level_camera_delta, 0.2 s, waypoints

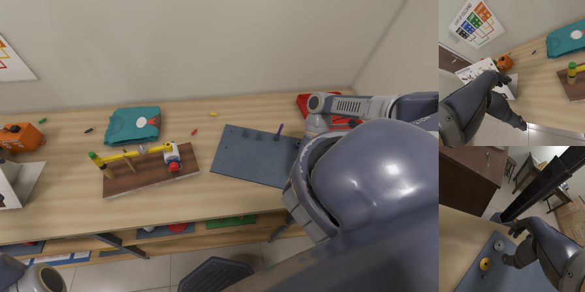R 301 598 335, 0 100 1, -20 1 -98, 48, tips 15 15 124, 24 78 125, 6 79 125, -10 40 66, -21 39 59. L -527 417 215, 0 100 0, 57 0 -82, 96, tips 15 12 123, 21 -106 124, 4 -106 125, -13 -107 122, -28 -104 102. Base. Camera 677, 0 80 60, 100 0 0

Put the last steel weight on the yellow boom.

R504502493499500500501t500500500i500499500m500501500r500500500l500500500 L500500500 B500500500
